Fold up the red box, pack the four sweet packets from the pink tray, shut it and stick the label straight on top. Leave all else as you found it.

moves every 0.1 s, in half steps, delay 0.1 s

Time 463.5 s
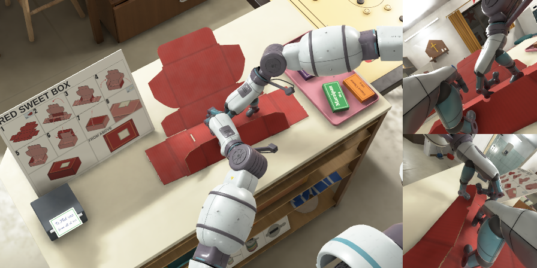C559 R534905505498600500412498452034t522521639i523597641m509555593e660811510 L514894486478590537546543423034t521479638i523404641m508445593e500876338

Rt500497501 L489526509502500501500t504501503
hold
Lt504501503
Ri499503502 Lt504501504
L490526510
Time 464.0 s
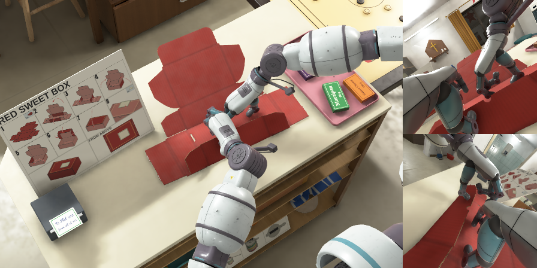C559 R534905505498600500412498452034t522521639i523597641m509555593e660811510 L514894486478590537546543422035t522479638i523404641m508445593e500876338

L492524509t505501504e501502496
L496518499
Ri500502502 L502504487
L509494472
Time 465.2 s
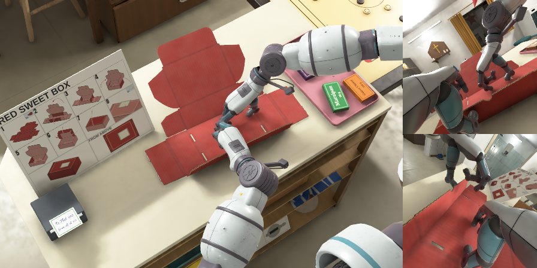C559 R534905505498600499413498451035t522520638i523596641m509555593e660811510 L521890471477590538546545423036t524480639i523404641m508445593e499875326

Rt501499500 L508508488
L503506495
hold
hold
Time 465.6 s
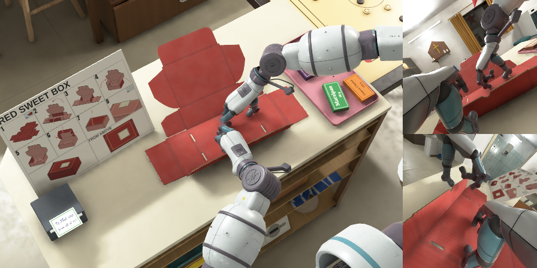C559 R534905505498600499413498451035t522520638i523597640m509555593e660811510 L522891469477590538546544423036t524480640i523404641m508445593e500876324

Rt501500501
Ri500501503
R507528500 L496502502
R509518501 L495492497
R512504504t500501500 L492480490498500499500t499502503i500499503
R520484506499502494500i500500502e514476505 L480468479498502496500t498505508i499499507e471466482
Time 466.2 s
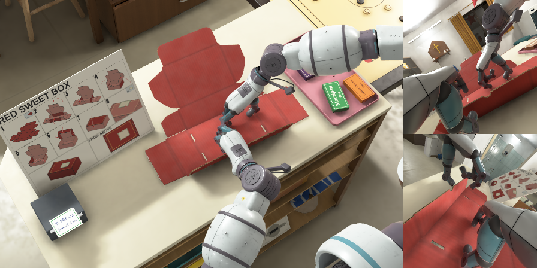C559 R534905505499600499413498451036t523521638i523599642m509555593e661811510 L521889468478590538546544423036t523481640i523403642m508445593e499875323

R529466510497508493500t500500501i500498501e524464507 L464464468496502492500t498506511i498493512
R539460517492518494500i500498499e539464507 L441468459492504487500t499508510i499494509
R549474517487526494500i500498498e550474505 L425478453488506482500t498509506i500490505
R554486517483530493500e555482504 L415482454486508478500t500510502i500489501
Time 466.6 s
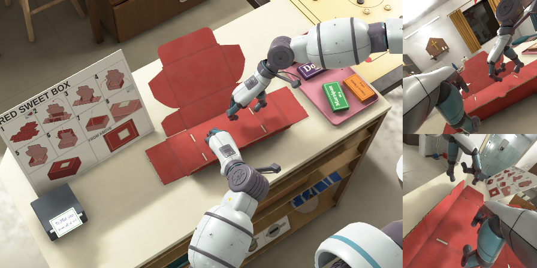C559 R542899508502600494408499461034t523521639i523596642m509555593e668804511 L511883461486593534547537420051t521491653i521394654m508445593e489862315

R552486519481532492500i500500499 L413484457486508478500t502510500i500488500
R554486520481532492500 L415490465487506477500t502508500
R554486517481532492500 L417496479488506475500t500505500i500497500
R554486517480532494500 L424510504489504473500
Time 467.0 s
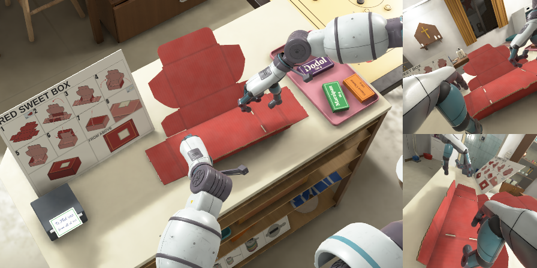C559 R553895511504598481401501483034t523521639i523596641m509555593e680801511 L495880454502597526547522415067t522502653i521383654m508445593e480844305

R551486518480532494500e554480496 L429524526490504472500
R548486521483532493500 L432536543492502470500
R545486523483532493500 L431538547490502472500
R537494523480532494500 L446540540493502475500
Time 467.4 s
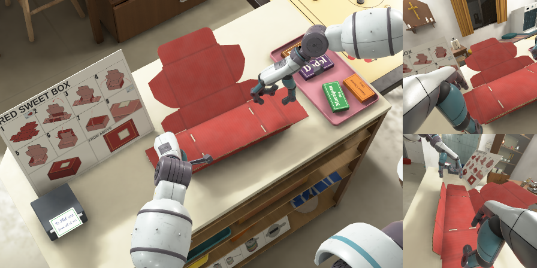C559 R563892514502595468400504506034t523521639i523596641m509555593e691797510 L482886460522596518548506413068t521502653i521383654m508445593e478843312

R528496526478532497500 L465536534496502481500
R520498531477530499500 L484534523500500490500
R516500533477530499500e517506497 L496532517501498496500
R513500533478530497500 L504534512501498498500
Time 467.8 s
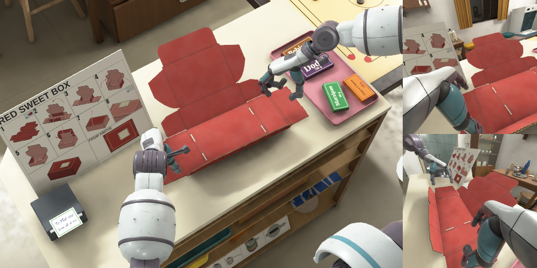C559 R567890520495588453404508526034t523521639i523596641m509555593e696798509 L477892466532593517548499412068t521502653i521383654m508445593e478846319

R512500532478530497500 L505534511502500497500
R512500532477530499500 L504534508
R512502532477530499500 L504536508
R511500534478530500500 L504540505e508512503
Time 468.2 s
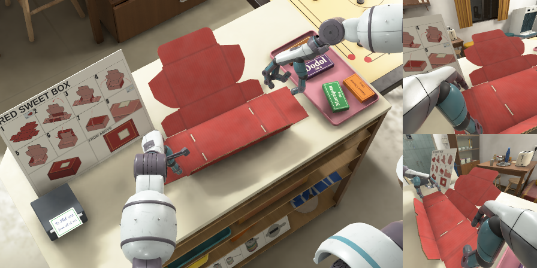C559 R569890526485580442412516544034t523521639i523596641m509555593e699800508 L478899468533593517548499412068t521502653i521383654m508445593e480850320

R509498536478530500500 L502542501e507510500
R507500536477530499500 L498536499e507508497
R502506533477530499500 L502536497
R487516533477530499500 Lt498498500i499499500
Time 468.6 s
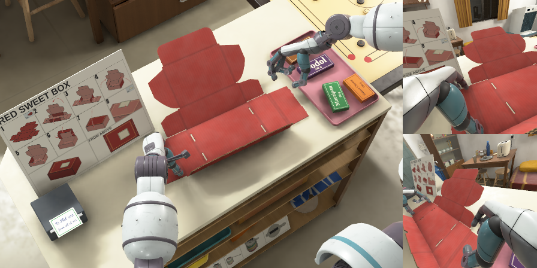C559 R571889532472570434423524559034t523521639i523596641m509555593e700801508 L478902468533593518547500412069t523503653i522383654m508445593e481850321

R475522533475528497500 L504536498500498500500t497498500
R463528533474526499500
R458530532473526501500 Lt496498500
R457530534474528502500e468544500
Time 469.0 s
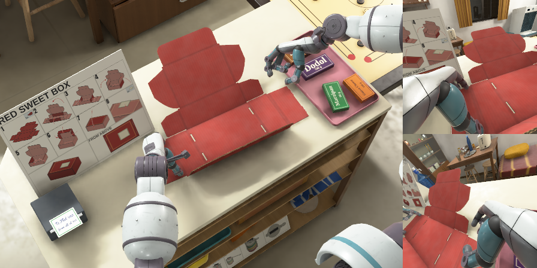C559 R564893538460557429435536566034t523521639i523596641m509555593e694807508 L478902468533593518548500412069t524503653i522383655m508445593e481851321

R460528533476526500500e473548496 L503536499t495497500i498499500
R467524526481520499500e479542495
R476516517487514501500 Lt495497500
R485508511494508501500 Li497499500
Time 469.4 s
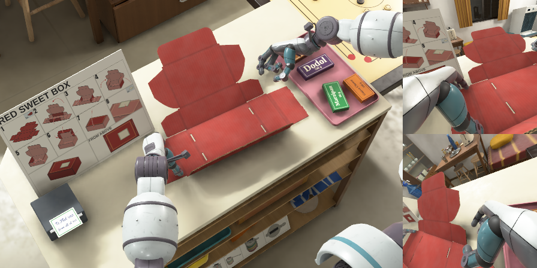C559 R558897543449547428444546569034t523521639i523596641m509555593e689816508 L478902468533593518548500412069t523503653i522383655m508445593e481851321

Lt494496501
hold
Li497498499
Lt497494501i499500500m500500499
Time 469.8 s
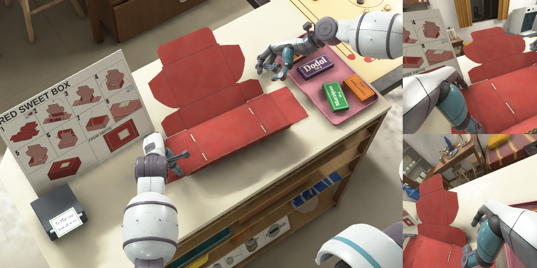C559 R557897543448546428445546570034t523521639i523596641m509555593e689816508 L478902468533593518548500412068t522503654i521383655m508445593e481851321

Lt499489501i500506501m500500497
Lt500482501i501514502m500501496
R494504505 Lt499477501i500519502m500500496
R491506506 Lm500500496
Li500518501m500500496
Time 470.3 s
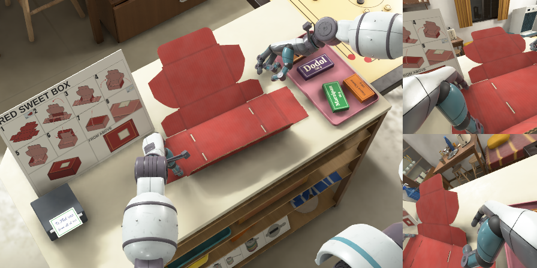C559 R557897544448546428445546570034t523521639i523596641m509555593e689816508 L478902468533593518548500412065t524501654i523385656m509446588e480851321

Li500515501m500500496
Lt498482501i500514501m500500496
Lt497484500i499511500m500500496
Lt497486500i499509500m500500496
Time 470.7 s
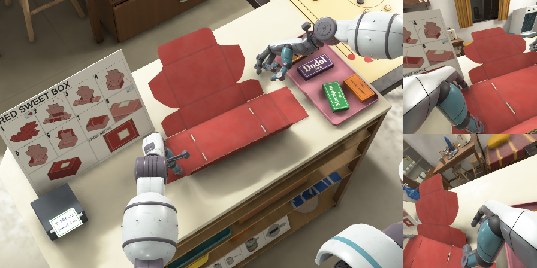C559 R557897544448546428445546570034t523521639i523596641m509555593e688816508 L478902468533593518548500412062t525499654i523387656m509446583e480851321

Re506516495 Lt497487500
Re511532491 Lt497491501i499507501m500499498
Re514544487 Lt497494501i499504500m500499498
Re513544485 Lt497496501i499502500
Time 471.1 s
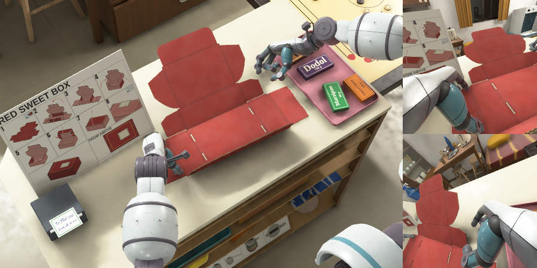C559 R557897544448547428445546570034t523521639i523596641m509555593e690821506 L478902468533593518548500412063t525499654i523387656m509445580e480851321

Re511546484 Lt497498500i499501499m500500501
Re510546482 Lt497499500i499499500m500500503
Re507548483 Lm500501504
Re504548481 Lt497500500i499498500m500501505
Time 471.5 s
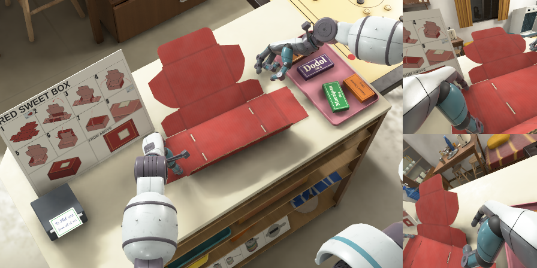C559 R557897544448547428445546570034t523521639i523596641m509555593e692831503 L478902468533593518548500412063t525499654i523387656m509445581e480851321

Re502550480 Lm500501505
Re500550478 Lm500500504
Re499550477 Lt497501499i499497499m500500503
R498502503e495550475 Lm500500503
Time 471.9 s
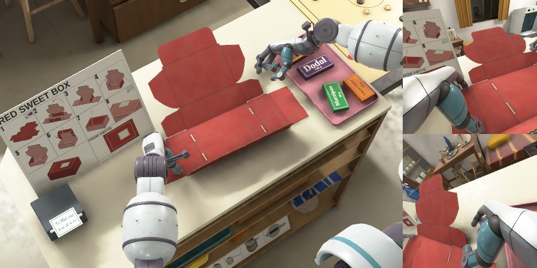C559 R557897543448546428445546570034t523521639i523596641m509555593e692841499 L478902468533593518548500412063t525499654i523387656m509446587e480851321

Re493548475
Lm500500502
Lt497501500
R495504504 Lm500500501
